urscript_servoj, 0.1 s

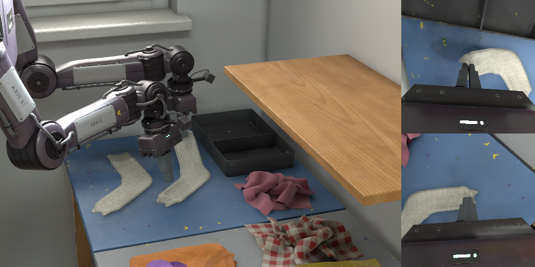R joints 19 -4 -54 76 23 -90 71, 460 46 71, 17 -14 -97, -66 -75 -1, 0. L joints 13 2 5 82 4 -92 3, 528 277 80, 5 1 -100, 22 -98 0, 3. Torso joints 844. Base. Camera 300 -1371 845, 15 90 -42, 99 -16 1
servoj([0.3354, -0.0678, -0.9394, 1.3199, 0.4044, -1.5781, 1.2356]) # right
rq_move(255) # right
servoj([0.2226, 0.0307, 0.0864, 1.4397, 0.0732, -1.6122, 0.0597]) # left
rq_move(248) # left
set_torso([0.844])
set_base([0.000, 0.000, 0.0000])

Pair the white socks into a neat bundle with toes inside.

servoj([0.3098, -0.0674, -0.9483, 1.3020, 0.3974, -1.5200, 1.2281]) # right
rq_move(167) # right
servoj([0.2228, 0.0302, 0.0874, 1.4390, 0.0730, -1.6118, 0.0592]) # left
rq_move(254) # left
set_base([0.000, 0.000, -0.0002])
